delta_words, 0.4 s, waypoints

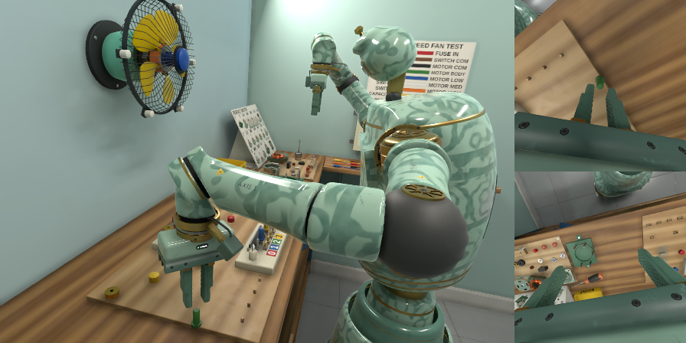R 213 104 1105, 0 100 0, -26 0 -96, 110. L -81 356 432, -1 100 0, -87 0 -49, 20. Base. Camera 426, 2 30 96, 100 -6 0

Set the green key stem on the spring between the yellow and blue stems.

L down 30 B500500500
